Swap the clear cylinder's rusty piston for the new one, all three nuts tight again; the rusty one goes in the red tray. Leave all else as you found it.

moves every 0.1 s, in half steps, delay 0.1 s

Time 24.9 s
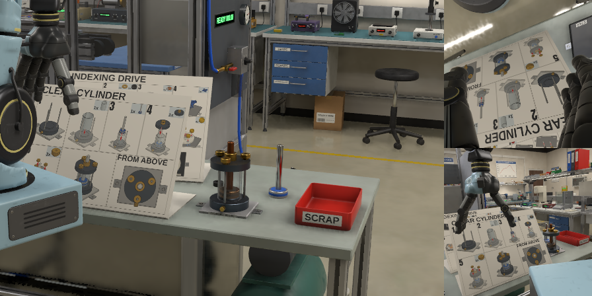C515 R401585679500600500426500567152t500408676i530590678m500590678r470590678e410448586

hold
Ri500503499r500503499
Ri500513494r500513494
Ri500520490r500520490
Ri500528482r500528482
Ri500522485r500522485
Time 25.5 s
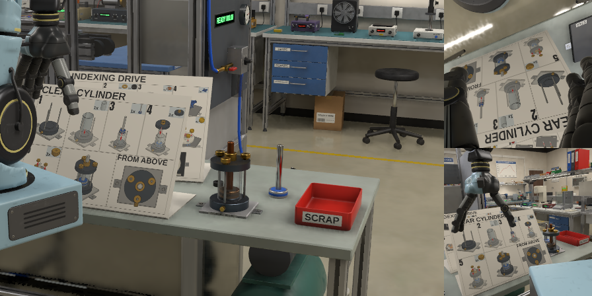C515 R401585679500600500426500567152t500408676i530605672m500590678r470605672e410448586

Ri500515489r500515489
Ri500508494r500508494
hold
hold
R504488501t500504500m500497500
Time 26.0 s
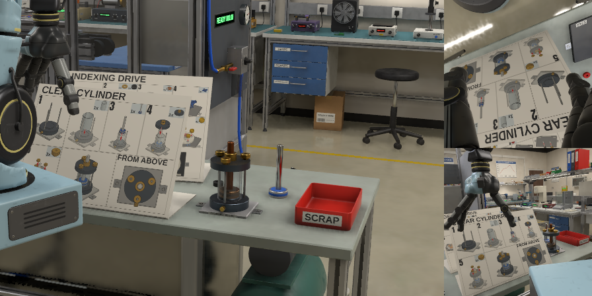C515 R401585679500600500426500567152t500407676i530624658m500590678r470624658e410448586

R512472501500502500500t500507500m500493500
R535454504500504500500t500510500m500490500
R562446508500506500500t500511500m500489500
R590448512500508500500t500510499m500490499
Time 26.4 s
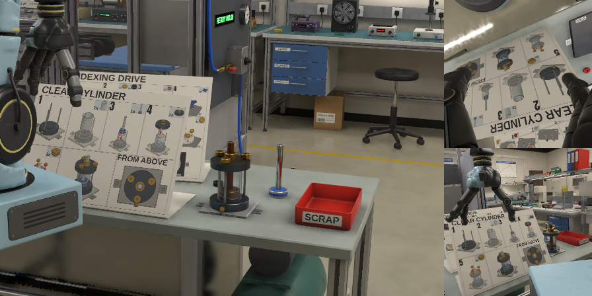C515 R405578680500600500427500568142t500416676i530623658m500581679r470623658e409447583

R607456513500510500500t500508499m500490499
R614462510500512500500t500506499m500490499
R617468510500512500500t500506500m500489500
R616472507498512499500t500507500m500489500
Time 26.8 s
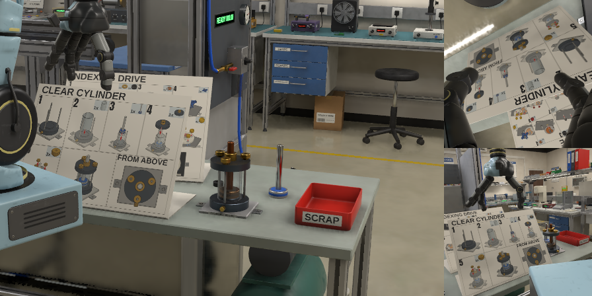C515 R426569683499600500432499573120t500425676i530623658m500569678r470623658e412447581

R619476504498514499500t500508500m500488500
R617478503500516497500t500508500m500488500
R618478501501516498500t500509500m500488500
R618480498501514498500t500509500m500488500
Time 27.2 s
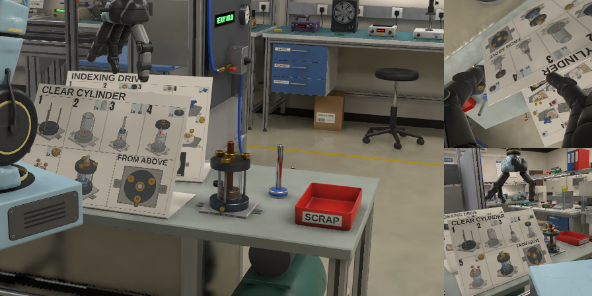C515 R450564684499600500439500579098t500433676i530623658m500555678r470623658e417448583

R618484496498514499500t500509500m500495500
R620486492498516499500t500509500m500495500
R619488491498516499500t500509500m500496500
R619494487501514498500t500509500
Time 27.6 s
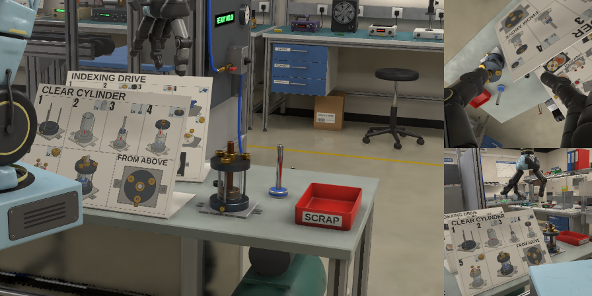C515 R474561683499600500448500585081t500443676i530623658m500546678r470623658e424450587

R618504483501514498500t500510500
R614518478501514498500t500503500i500501499m500494500r500501499
R608534475500514497500t500513498i500498501m500478496r500498501
R594560474500512497500t500501500i500501499m500500501r500501499
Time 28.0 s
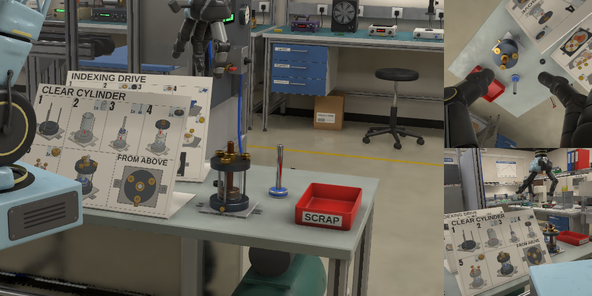C515 R497563680499600500457499590067t500451676i530623659m500541678r470623659e434453591

R571584477501510498500t500503500m500502501
R546600483500510500500m500512502
R527600488501508498500i500505496r500505496
R512584494500506497500
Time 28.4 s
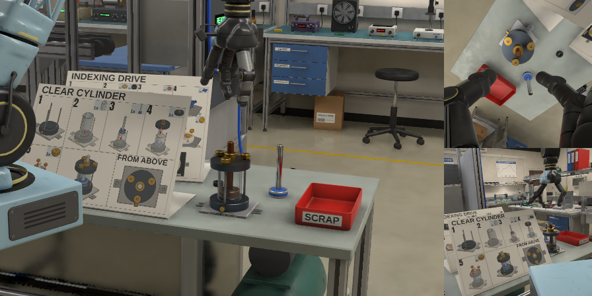C515 R511579676499600500464500593063t500454676i530622660m500540678r470622660e444458596

R502564497i500502498r500502498
R497536500501502498500i500501499r500501499
R497516500
R498502499
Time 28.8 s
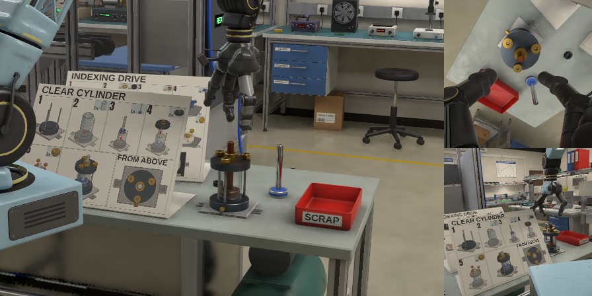C515 R512591675500600500466500594065t500455676i530624657m500543678r470624657e448461600

hold
hold
R506508502500502500500t500502500m500498500
R509518505500504500500t500506500m500494500
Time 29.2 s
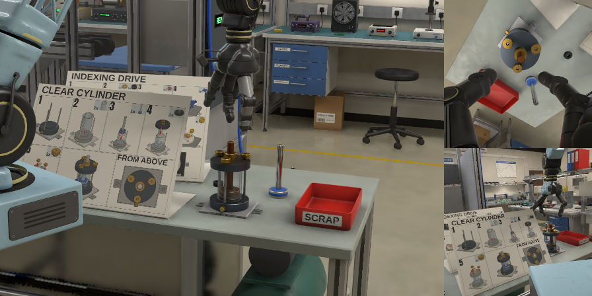C515 R511591675500600500466500594065t500455676i530625657m500543678r470625657e448461600

R514538508500508500500t500509500m500491500
R512550507500512500500t500511500m500489500
R509556505500514500500t500512500m500488500
R506552502500514500500t500504500m500498500
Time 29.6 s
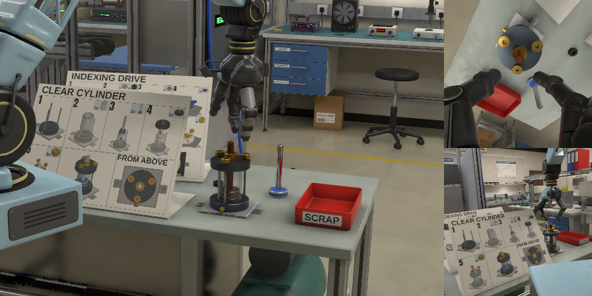C515 R514597677500600500471500596050t500462676i530625657m500535678r470625657e451464603

R502540501500510500500t500509498i500497502m500487496r500497502
R500526500t500501500i500500499m500498500r500500499
R500512500501502498500t500504500i500501499m500496500r500501499
Rt500505499i500501499m500495499r500501499
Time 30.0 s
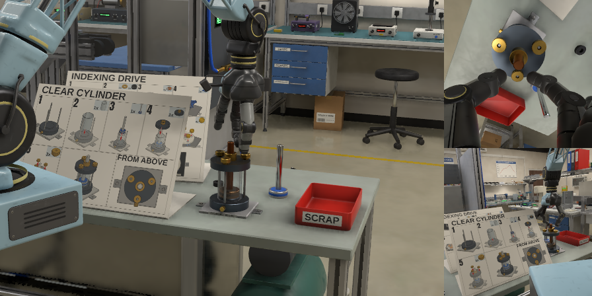C515 R514606677500600500478500598032t500470675i530623658m500525677r470623658e454467607

Rt500517495i500497503m500476491r500497503
Rt500501501i500500501m500501501r500500501
Rt500504499i500499501m500495499r500499501
R500502500t500494503i500502498m500513505r500502498
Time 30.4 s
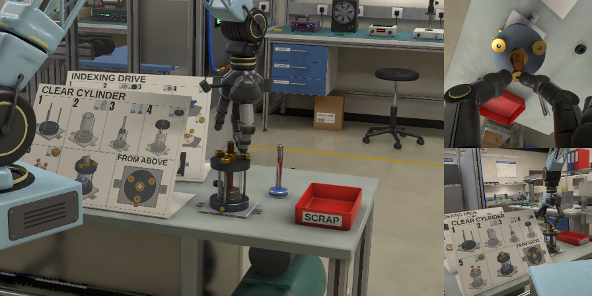C515 R514606677500600500478500598014t500478674i530623658m500515675r470623658e454467607

R500508500i500501499r500501499
R500512500
R500512500m500504501
R500510500
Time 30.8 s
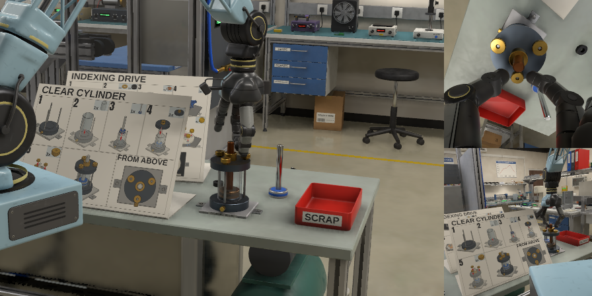C515 R515608677500600500478500598027t500474676i530625657m500524678r470625657e455468608

R500508500t500499500
R500508500
R500506500
R498506499
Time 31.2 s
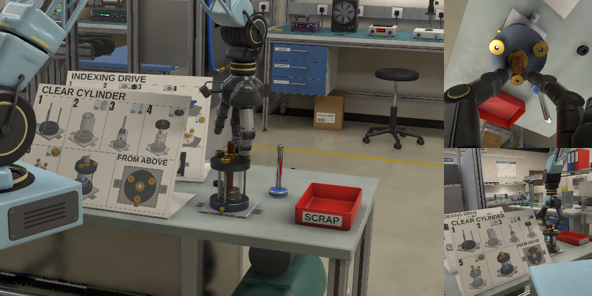C515 R515610677500600500478500598028t500473676i530625657m500525678r470625657e455469608

R500506500
R500506500
R500506500
R500506500
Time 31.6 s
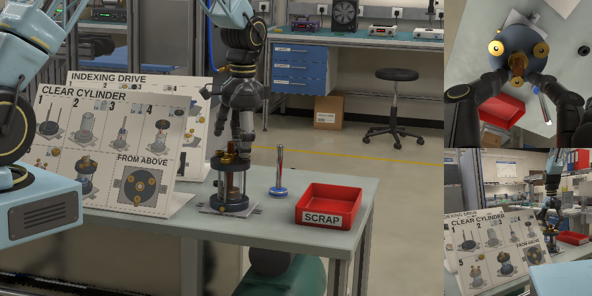C515 R515611677500600500478500598029t500473676i530625657m500525678r470625657e456469609

R500506500
R500506500
R500500500
hold
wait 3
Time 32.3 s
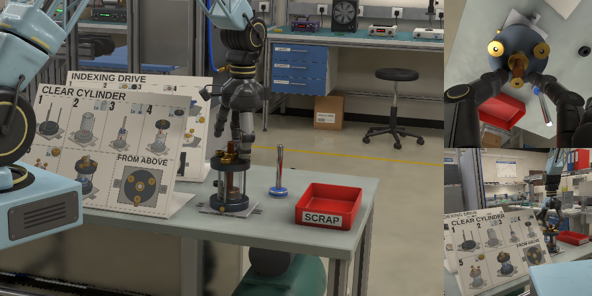C515 R514611677500600500478500598029t500473676i530625657m500525678r470625657e456469609

hold
R498498499t500501500m500498500
R494496501t500506498i500496503m500490497r500496503
R490496515t500512496i500493506m500482494r500493506
R489498530t500515495i500493506m500478492r500493506
R505500529t500497501i500503498m500506502r500503498
R523500526t500497502
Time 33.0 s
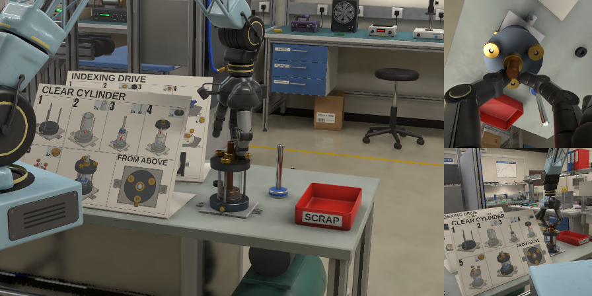C515 R513611679500600500479500598009t500477674i530619661m500510673r470619661e455469610

R539502531t500499501
R552506525m500507502
R546512483502498501500t500508499
R531514435t500507500
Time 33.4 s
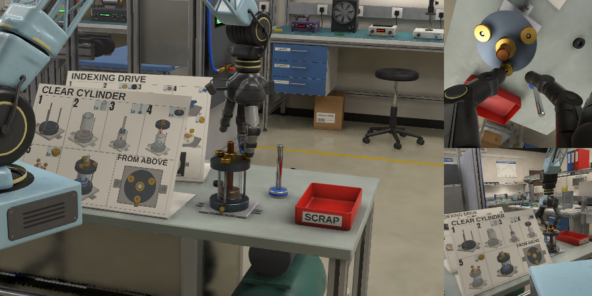C515 R518609683500600499479501598030t500468677i530624657m500521677r470624657e458473613

R502506433
R473496463t500501500
R453498489
R446502488
